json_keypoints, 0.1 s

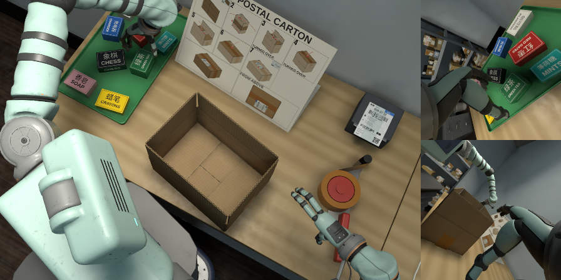R 386 -253 206, 3 58 -81, 16 80 58, 81, tips 13 -31 88, 18 110 90, 4 111 91. L 453 394 119, -17 -24 -96, 36 -92 16, 71, tips 13 3 104, 18 -81 105, 3 -81 105. Base. Camera 80 -228 1245, 26 24 -94, 70 -72 1
{"right": {"points": [382.8, -322.8, 304.1, 378.0, -293.6, 177.4, 394.5, -213.0, 235.3], "thumb": [13.1, -31.4, 88.3], "index": [18.2, 109.9, 90.0], "middle": [3.6, 110.8, 91.0]}, "left": {"points": [474.2, 422.2, 233.2, 469.9, 351.8, 126.0, 436.8, 435.5, 111.1], "thumb": [12.8, 2.7, 104.2], "index": [17.9, -81.0, 105.2], "middle": [3.4, -81.4, 105.0]}, "base": [0.0, 0.0, 0.000]}

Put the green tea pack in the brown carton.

{"right": {"points": [383.0, -322.8, 303.8, 378.1, -293.6, 177.1, 394.7, -213.0, 234.9], "thumb": [13.1, -31.6, 88.9], "middle": [3.2, 110.2, 90.9]}, "left": {"points": [471.1, 429.6, 238.9, 471.1, 366.2, 127.3, 434.4, 449.0, 117.4], "thumb": [12.7, 2.4, 104.2], "index": [17.9, -81.1, 105.2], "middle": [3.4, -81.2, 105.0]}, "base": [0.1, 0.0, 0.000]}
